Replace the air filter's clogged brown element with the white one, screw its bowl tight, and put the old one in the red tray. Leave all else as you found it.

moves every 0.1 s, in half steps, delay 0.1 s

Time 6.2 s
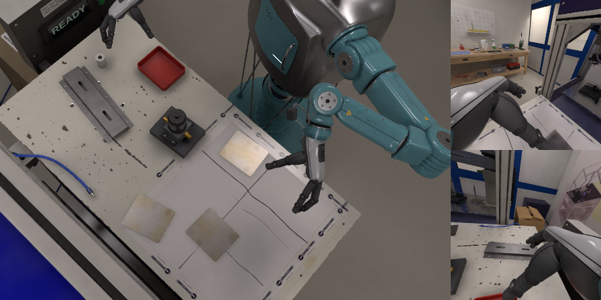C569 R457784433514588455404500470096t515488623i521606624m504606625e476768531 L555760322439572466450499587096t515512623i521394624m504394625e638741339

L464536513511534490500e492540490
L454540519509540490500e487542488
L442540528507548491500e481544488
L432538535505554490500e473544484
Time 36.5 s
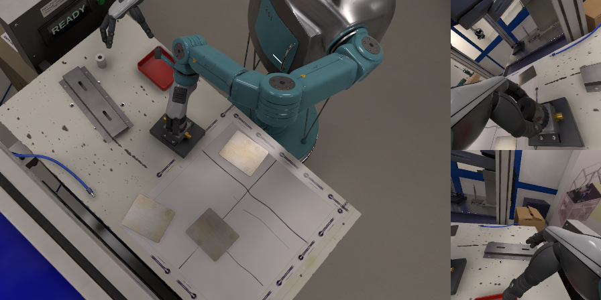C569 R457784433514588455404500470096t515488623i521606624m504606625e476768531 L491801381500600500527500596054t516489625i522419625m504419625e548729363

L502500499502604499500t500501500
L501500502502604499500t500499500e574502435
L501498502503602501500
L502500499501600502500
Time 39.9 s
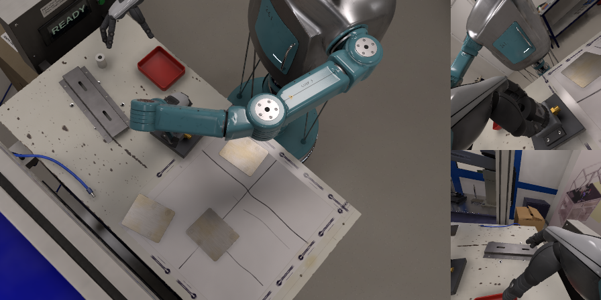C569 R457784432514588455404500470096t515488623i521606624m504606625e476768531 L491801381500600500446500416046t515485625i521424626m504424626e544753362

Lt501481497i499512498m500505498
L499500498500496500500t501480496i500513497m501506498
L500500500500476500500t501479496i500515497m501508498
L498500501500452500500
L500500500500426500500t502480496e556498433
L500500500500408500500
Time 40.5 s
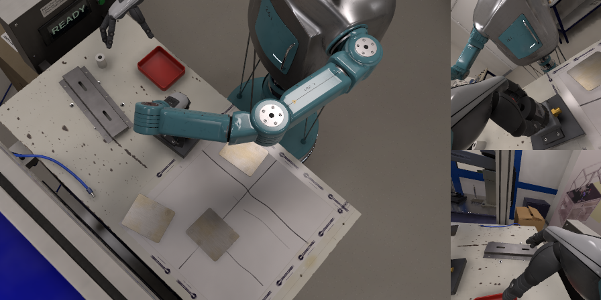C569 R457784432514588455404500470096t515488623i521606624m504606625e476768531 L491801381500600500461500408044t515483624i522424625m504425625e547753358

L499500498500400500500
L499500498501398502500e584486438
L499500498501398502500
L500500500501400502500
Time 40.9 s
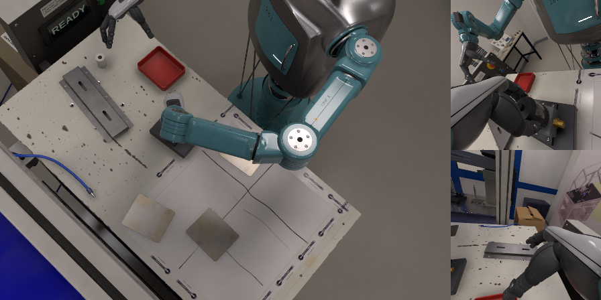C569 R457784432514588455404500470096t515488623i521606624m504606625e476768531 L491801381500600499530499405044t515483624i522424625m504425625e564752343

L500500500501410502500e548446480
L500500500501420502500
L500500500502424499500
L500500500502426499500e505450509
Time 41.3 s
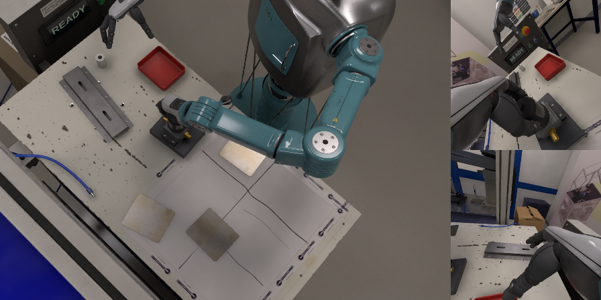C569 R457784432514588455404500470096t515488623i521606624m504606625e476768531 L491801381500600499583500444044t515484624i522425625m504425625e575742338

L500500500500426500500
L500500500500422500500t503480496e480466520
L500500500500414500500
L500500500500406500500
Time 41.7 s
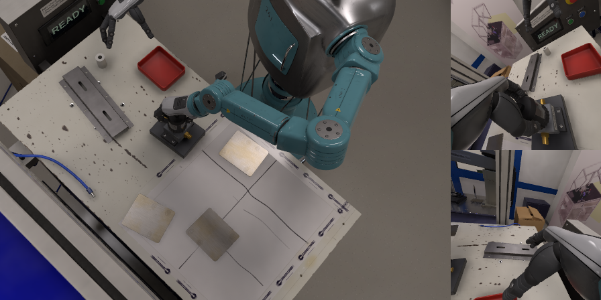C569 R457784432514588455404500470096t515488623i521606624m504606625e476768531 L491801381500600500600500496044t515483624i522424625m504425625e574733341

L500500500500402500500e439484543
L498500501500398500500
L498498501499396498500e425490563
L500498500499398498500
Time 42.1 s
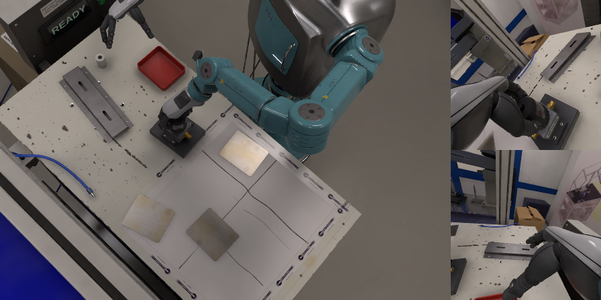C569 R457784432514588455404500470096t515488623i521606624m504606625e476768531 L491801381500600500579500561044t515484624i522425625m504425625e562730349

L500498500500398500500e433506567
L500496500500406500500
L498494501499424498500
L501496502499450498500
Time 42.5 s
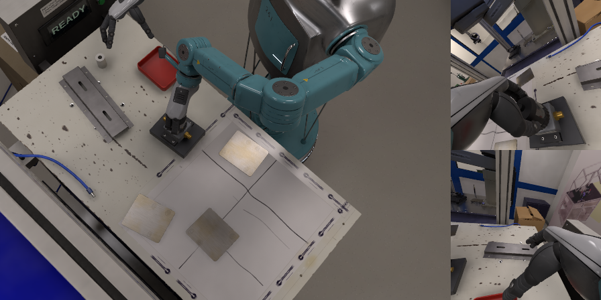C569 R457784433514588455404500470096t515488623i521606624m504606625e476768531 L491801381499600500518500598044t515484624i522425625m504425625e549731361

L501500504499476498500
L501500502
hold
hold
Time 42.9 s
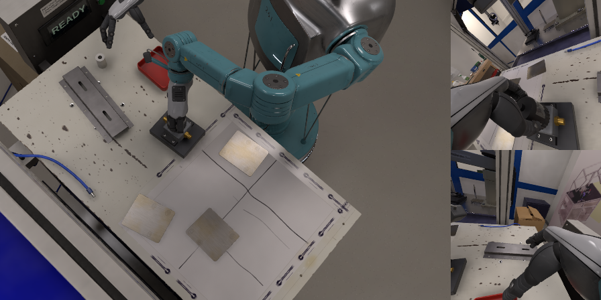C569 R457784432514588455404500470096t515488623i521606624m504606625e476768531 L491800381500600500495500600044t516484624i522425625m504426625e545732366

Rt500504501i500495501m500495500 L500478500500504500500
Rt500510501i500490501m500489500 L502454499500508500500e514470497
Rt500511501i500488501m500488500 L502430499500516500500e523456494
Rt500513500i500488500m500488500 L500420494499526503500e533452486
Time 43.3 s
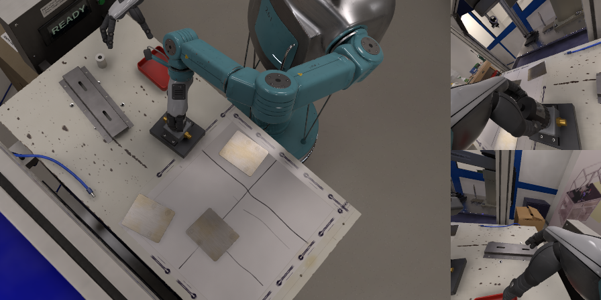C569 R457784432514588455404500470088t515495624i521598626m504599625e476768531 L491794381500600500499500600044t516484624i522425625m504426625e548727365

Rt500512500i500489500m500488500 L496432465493538509500e549460465
R502500495t500511500i500490500m500489500 L492452433487546516500e565474444
R515498477t500508500i500495500m500497500 L492474409482548520500e575490432
R532496459t500502500i500499500m500499500 L490486402479546523500e579504431
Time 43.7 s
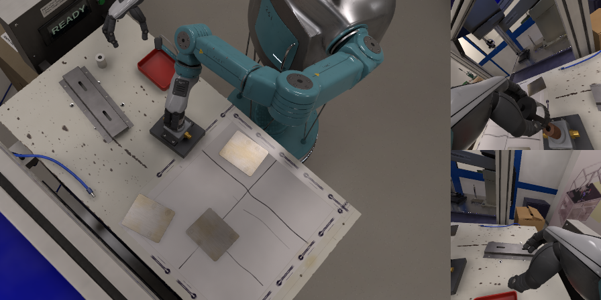C569 R457784432514588455404500470063t515507624i521586626m504586625e476768531 L490782374493600495523507597044t516484624i522425625m504426625e557721358

R548496438t500503500i500498500m500498500 L489494400475546524500e582518432
R559498423t501513499i500491499m500494499 L489496400474544522500e584524438
R564494413498500501500t500501500i500499500m500499500 L491496405473542520500e581526447
R567494410i500501500m500499500 L493496415475536518500
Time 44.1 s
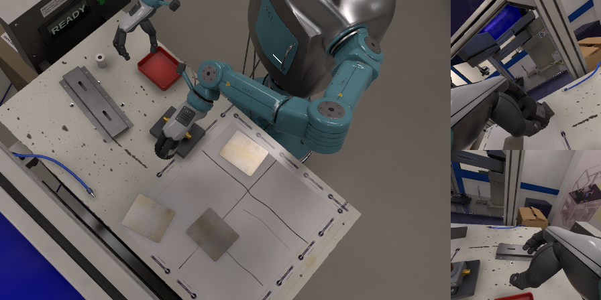C569 R466784420514588455404500470053t515514624i521581625m504583625e474768518 L486779352474595483551529581044t516484624i522425625m504426625e574724344

R568494411 L494498432480528514500
R566496412 L495500451484522510500
R561508416497500499500e518492410 L497500474491512505500
R554520425e521500424
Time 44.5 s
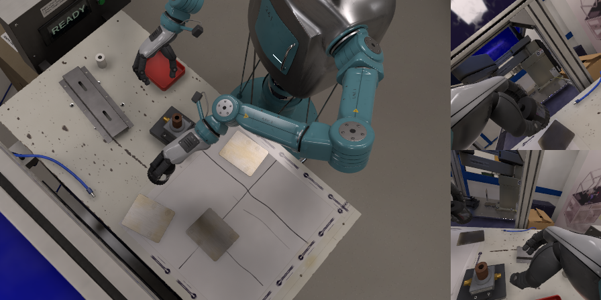C569 R480783401514588454405500470055t515512624i521582625m504582625e475768495 L485778337460588476564546562044t516484624i522425625m504426625e586730337

R535532449
R517538470
R506526487
hold
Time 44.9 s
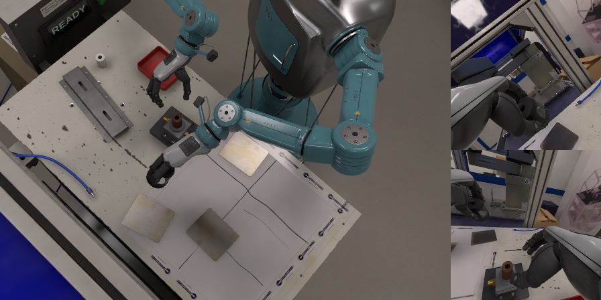C569 R488789389514587453404500470055t515512624i521582625m504582625e479769484 L484779336459588476565547560044t516484624i522425625m504426625e587730336

hold
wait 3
R498500501
hold
hold
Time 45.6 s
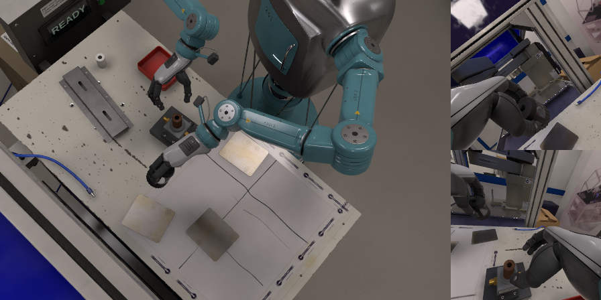C569 R489790389514587453405500470055t515512624i521582625m504582625e479770484 L484778336459588476565547560044t516484624i522425625m504426625e587730337

hold
R502516493t500501500i500499500
R505534483
R509544478
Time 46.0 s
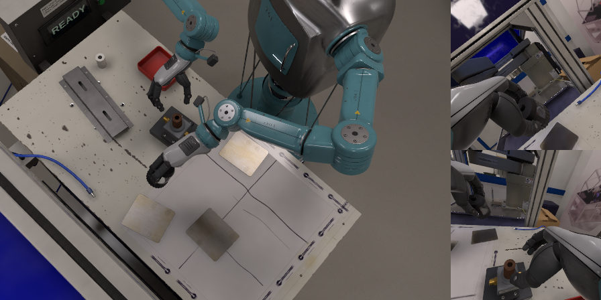C569 R489792388515587453405500470055t515512624i521582625m504582625e479771483 L484778336459588476565547560044t516484624i522425625m504426625e587730336

R509544478
R507540478
R506534483
R503520490
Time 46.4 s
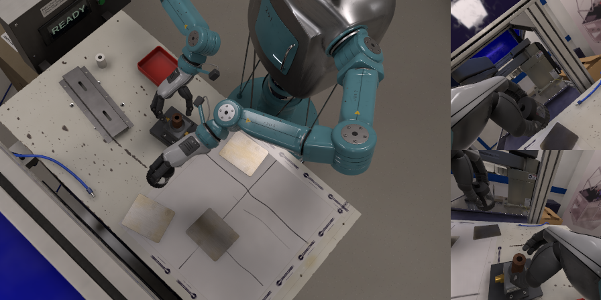C569 R490801383515587453405500470054t515513624i521581625m504582625e482776480 L484778336459588476565547560044t516484624i522425625m504426625e587730337

hold
R500500500
hold
Rt500503500i500497500m500497500
Rt500505500i500495500m500495500
Ri500495500m500495500
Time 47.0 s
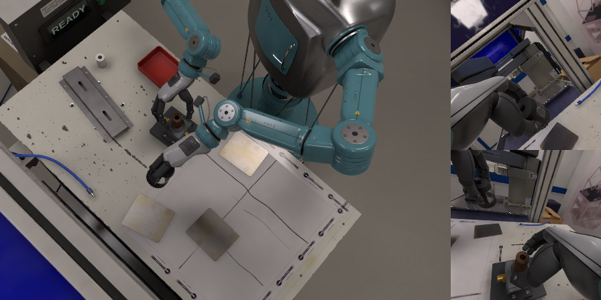C569 R491803382514587453405500470051t515514624i521580625m504581625e483777480 L484778336459588476565547560044t516484624i522425625m504426625e587730336

Rt500504500i500495500m500495500
Rt500504500i500495500m500495500
Rt500504500i500495500m500495500
Rt500504500i500495500m500495500
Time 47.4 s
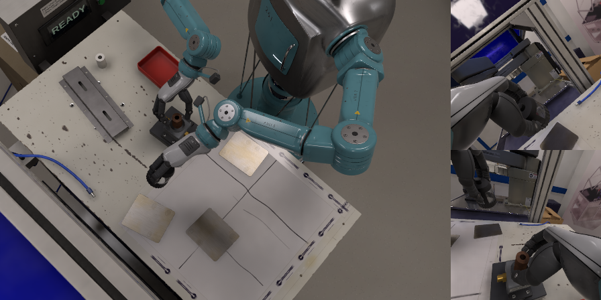C569 R491803382514587453405500470041t515518624i521574625m504575625e483777480 L484778336459588476565547560044t516484624i522425625m504426625e587730337

Rt500504500i500495500m500495500
Rt500504500i500495500m500495500
Rt500504500i500495500m500495500
Rt500505500i500495500m500495500
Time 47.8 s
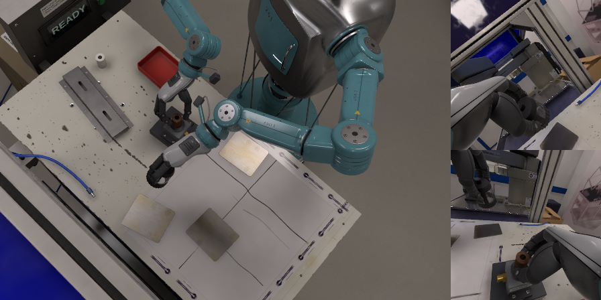C569 R491803382514587453405500470031t516523625i521568625m504569625e483777480 L484778336459588476565547560044t516484624i522425625m504426625e587730337

Rt500505500i500495500m500495500
Rt499505500i500499500m500495500
Rt499500500m500498500
Rt500505499i500496499
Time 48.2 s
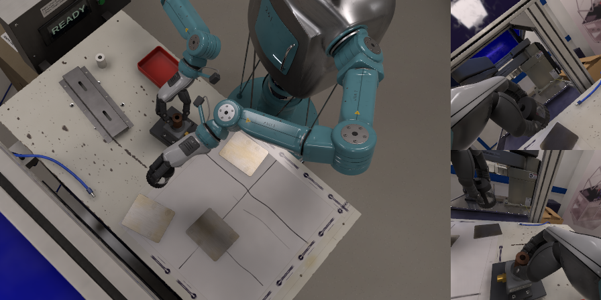C569 R490802382514587453405500470023t515526625i521565626m504563626e483777480 L484778336459588476565547560044t516484624i522425625m504426625e587730336

Rt501509498i500492498m500498499
R500500500i500493498
R500486500t501509498i500493498m500497499
R500472500e495478498
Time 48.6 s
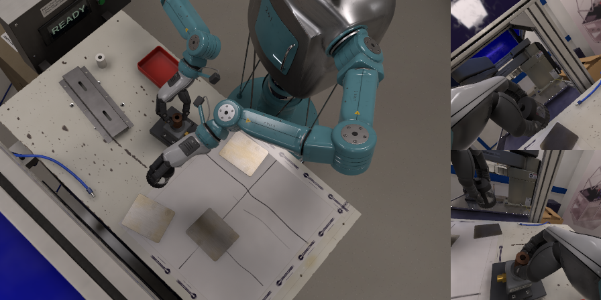C569 R490802382514587453405500470022t515527625i521564626m504563626e483777480 L484779336459588476565547560044t516484624i522425625m504426625e587730336

R500462500t501510498
R500462500
R502464499
R502472499i499493498
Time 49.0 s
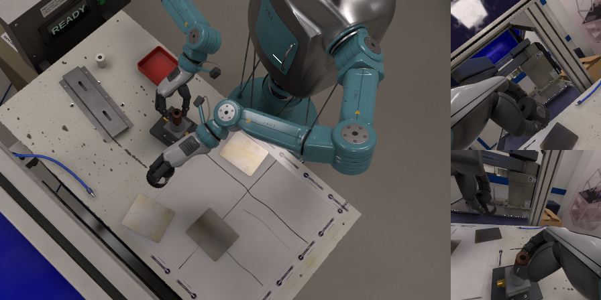C569 R490795382514587453405500470021t515527625i522564626m504563625e482773479 L484778336459588476565547560044t516484624i522425625m504426625e587730337

R500482500
Rt501510497i499492498
Rt501511497m500497498
hold
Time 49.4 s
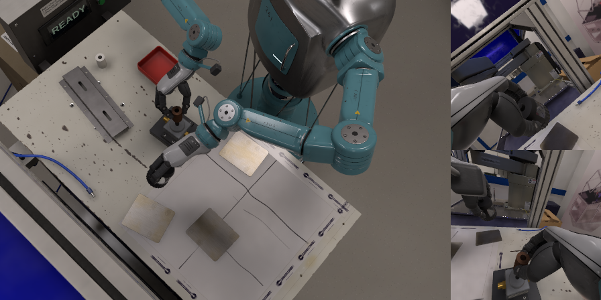C569 R491791382514587453405500470021t515527625i521564626m504563625e482771478 L484779336459588476565547560044t516484624i522425625m504426625e587730337

R499500504
R494500524500504500500
R487498547500508500500t501511497
R480500573500514500500t501512497e478504555
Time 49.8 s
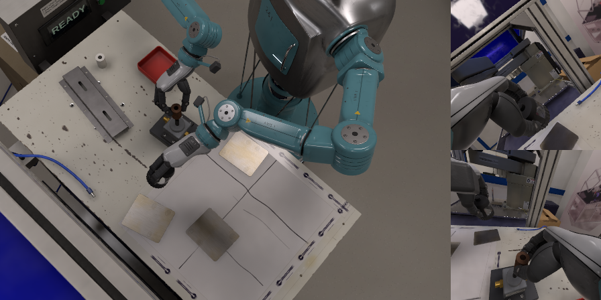C569 R490791385513587453404500472021t515527624i521564626m504563625e481771479 L484779336459588476565547560044t516484624i522425625m504426625e587730337

R476504592500518500500i499491497m500496499e476506568
R473516601502518499500e479514578
R474526603502520499500e486520584
R473534601502520499500e492522588
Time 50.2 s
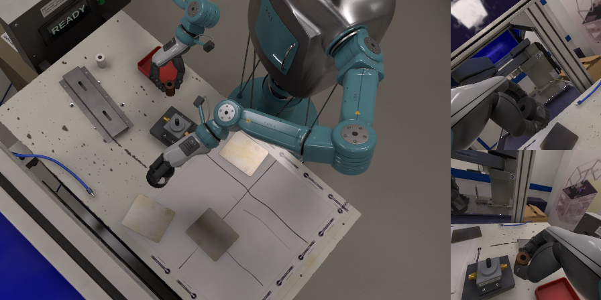C569 R484794405507587451401500484021t515527624i521563625m504563625e477773493 L484779336459588476565547560044t516484624i522425625m504426625e587730336

R472538599500518500500e499522590
R475538594502518499500e501518589
R477534587502518499500e506512581
R483526570502514499500
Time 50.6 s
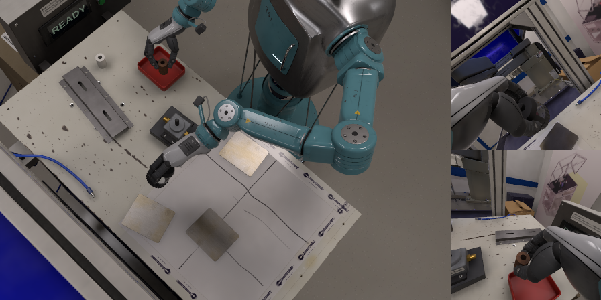C569 R478801426501587451400500498021t515527624i521563625m504563625e476778513 L484779336459588476565547560044t516484624i522425625m504426625e587730337

R486520550500510500500
R493512526
L499500498
R500500500502500499500
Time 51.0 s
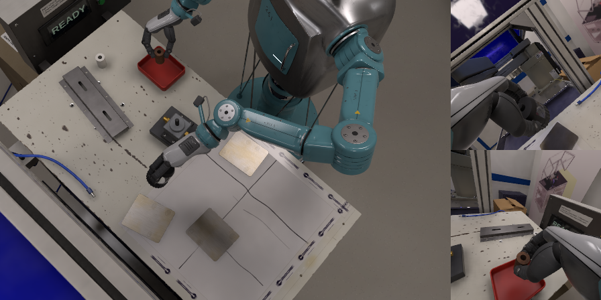C569 R476805435498587451400500504021t515527624i521563625m504563625e478779524 L484778336459588476565547560044t516484624i522425625m504426625e587730337

hold
hold
R504524499503500501500
R506548498505500502500
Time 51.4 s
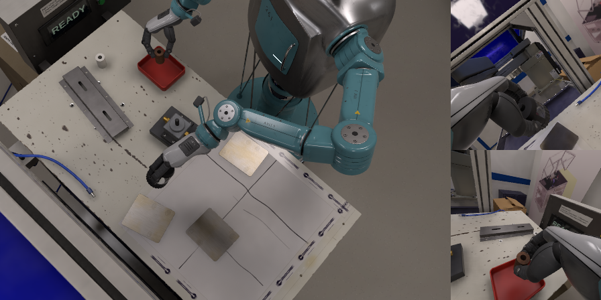C569 R476805435498587451400500505021t515527624i521563625m504563625e477779524 L484778336459588476565547560044t516484624i522425625m504426625e587730337

R506558500507500502500
R504554501505500502500e508518499
R502546499
R500538500
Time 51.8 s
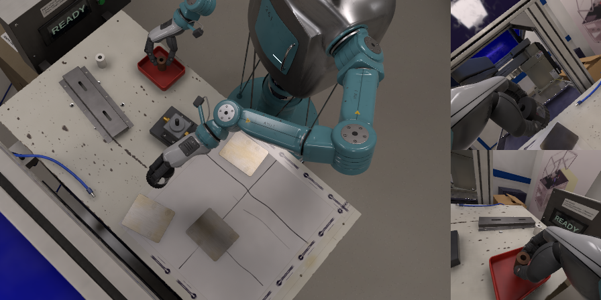C569 R477817435496589455400498504021t515527624i521563625m504563625e479784523 L484778336459588476565547560044t516484624i522425625m504426625e587730337

R500524500
hold
hold
Rt500509498i500493498m501498499
Rt500503500i500498500m500499500
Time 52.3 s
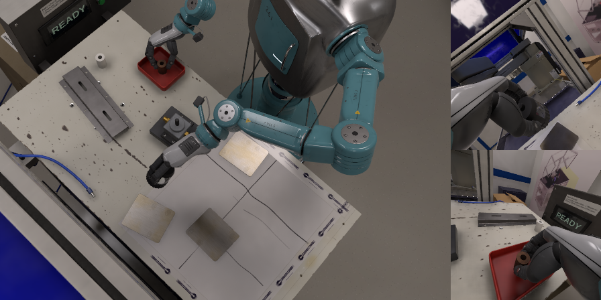C569 R477821434496589455400498504021t516527624i521564625m504563625e480786524 L484778336459588476565547560044t516484624i522425625m504426625e587730337

Rt500499500i500501500m500501500
Rt500499500i500501500
Rt500498500i500502500m500502500
Rt500498500i500502500m500503500
Rt500494500i500507500m500507500
R500496500t500493500i500508500m500509500
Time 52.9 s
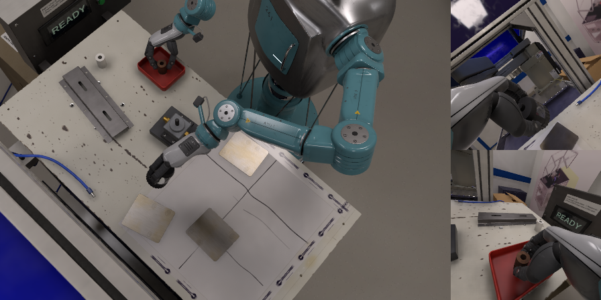C569 R477821435496589455400498504026t515525625i521566626m504565625e480786524 L484778336459588476565547560044t516484624i522425625m504426625e587730337

R500478500t500495500
R498454501t500498500
R494430502500502500500
R482420504500506500500e480460492
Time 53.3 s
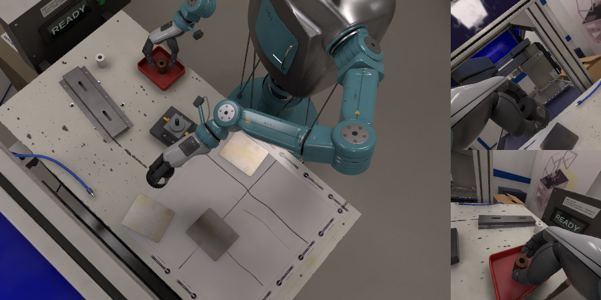C569 R477816435496589455400498504040t515519625i521574626m504574625e480784523 L484778336459588476565547560044t516484624i522425625m504426625e587730337

R454440515498514501500e486462507
R424466526496522499500e494474525
R407486532496526499500e501484532
R403494531496528499500e503488526
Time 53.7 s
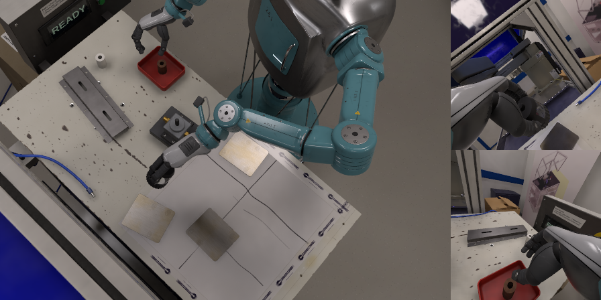C569 R467804438492588454401498514040t515519625i521574626m504574625e477777525 L484778336459588476564547560044t516484624i522425625m504426625e587730336

R403496531496528501500e502490518
R405498531496528501500e500494513
R410504527496526501500e499498504
R420512519496524501500e499500498
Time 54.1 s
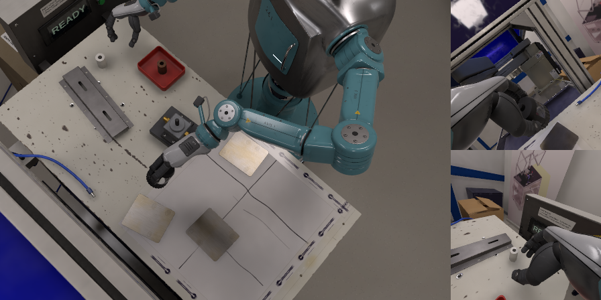C569 R446803444483587454406499534040t515519625i521574626m504574625e477775529 L484779336459588476565547560044t516484624i522425625m504426625e587730337

R446524505498516501500
R473530495
R491522493
hold
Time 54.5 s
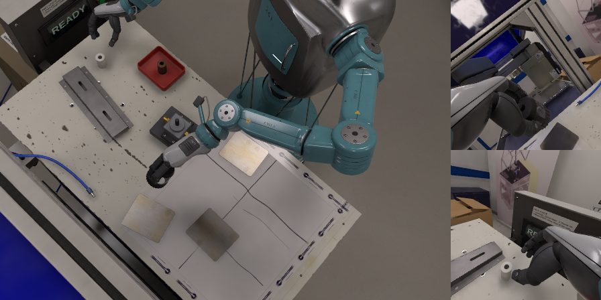C569 R434807446478587455411500545040t515519625i521574626m504574625e477776528 L484778336459588476564547560044t516484624i522425625m504426625e587730337

hold
hold
R497518491t500496500i500505500m500505500
R493536481t500493500i500507500m500507500
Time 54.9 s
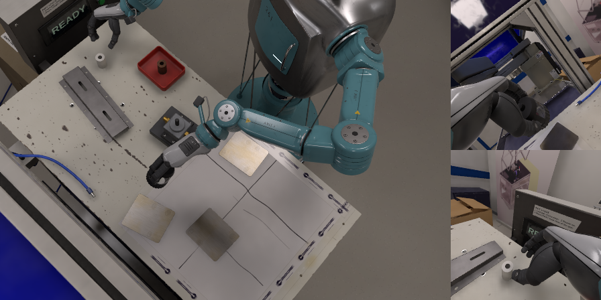C569 R433808445477586455411500545040t515519625i521574626m504574625e477777527 L484778336459588476565547560044t516484624i522425625m504426625e587730337

R491546476t500494500
R491548476
R492544477
R493536481
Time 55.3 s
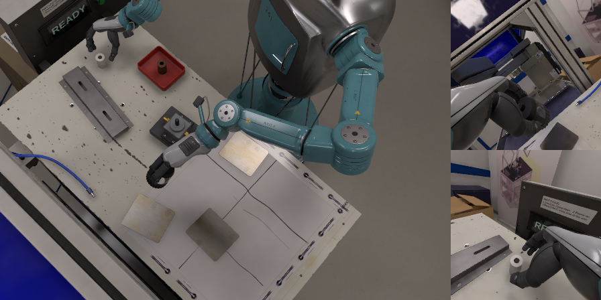C569 R431818440477587455411500545053t515513625i521581626m504581625e478781523 L484778336459588476565547560044t516484624i522425625m504426625e587730337

R496522489
hold
hold
hold
Rt500507500i500495500m500495500
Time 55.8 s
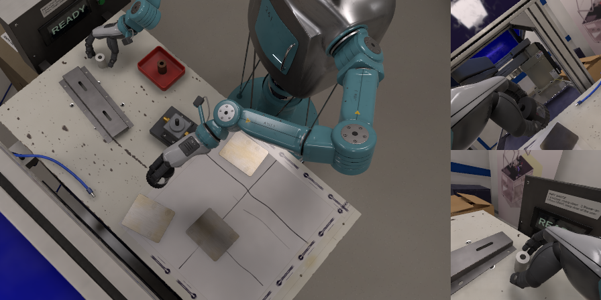C569 R431822438477586455411500545053t515513625i521581626m504581625e479783520 L484778336459588476565547560044t516484624i522425625m504426625e587730337

hold
Ri500494500m500495500
Rt500505500i500494500m500495500
Rt500504500i500494500m500495500
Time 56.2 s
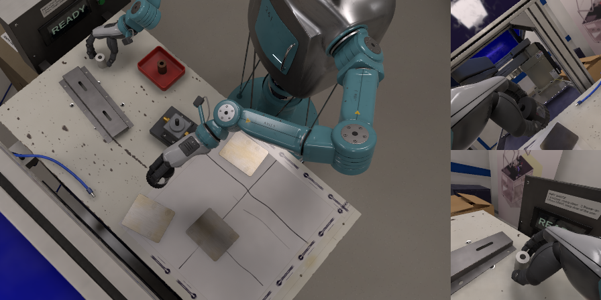C569 R431822438477586455411500545042t515519625i521575626m504576625e479783520 L484778336459588476565547560044t516484624i522425625m504426625e587730337

Rt500504500i500493500m500495500
Rt500505500i500493500m500495500
Rt500505499i500493499m500495500
Rt500505499i500493499m500495500
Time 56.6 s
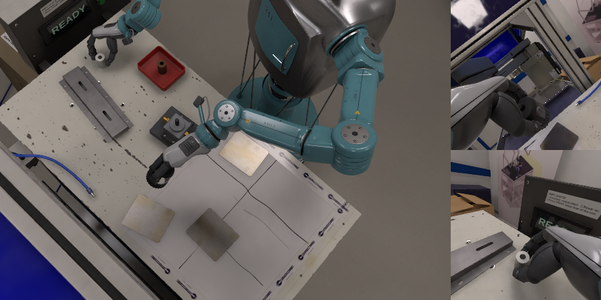C569 R431822438477586455411500545029t515524625i521567626m504569625e479783520 L484778336459588476565547560044t516484624i522425625m504426625e587730337

Rt500505500i500494500m500495500
Rt500499500i500499500m500495500
Rm500495500
R502492499i500500499m500495500 Lt501479496m500506499
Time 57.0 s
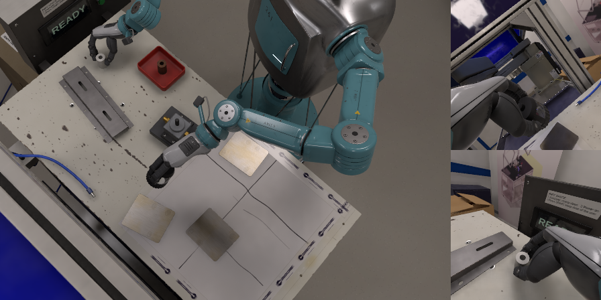C569 R431822438477586455411500545024t515525625i521564626m504563625e479783520 L484778336459588476565547560044t516484624i522425625m504426625e587730337

R500476500t500502500i500498500m501500500
R500466500t500507499i500496499m500500499e492480501
R500466500t500511498i499494499m500499499
R500476500t500509498
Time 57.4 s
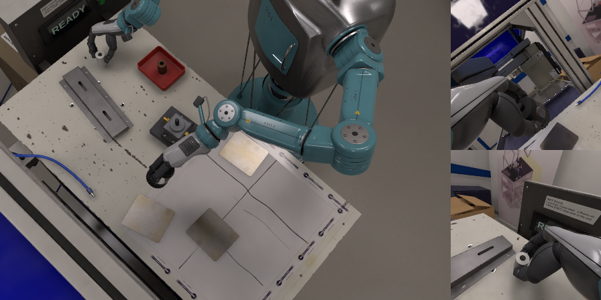C569 R431817438477586455411500545023t515525625i521563626m504563625e478781520 L484778336459588476565547560044t516484624i522425625m504426625e587730337

R500488500m500497499
R500496500t501508499i500494498
hold
hold
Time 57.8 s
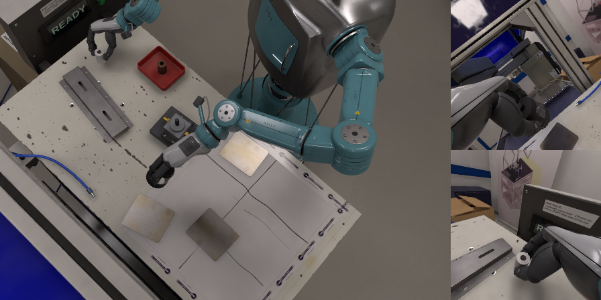C569 R431814438477586455411500545022t515526625i521563626m504562625e477780520 L484778336459588476565547560044t516484624i522425625m504426625e587730337

R508480493500498500500
R519456482498492501500
R533438469498486501500
R546434456500480500500
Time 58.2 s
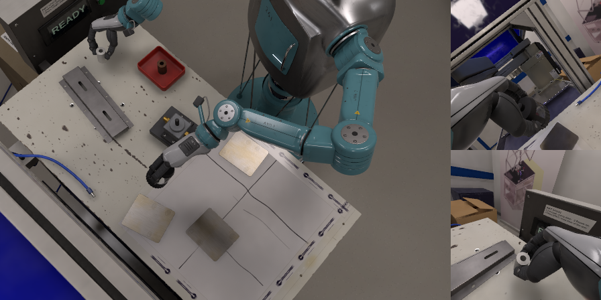C569 R434808436479586454409500541021t515526625i521563625m504562625e477778520 L484778336459588476565547560044t516484624i522425625m504426625e587730337

R560446442502474499500e490476467
R569462432502470499500e493482462
R574472428500466500500e498490458
R575476426499466498500e499492456
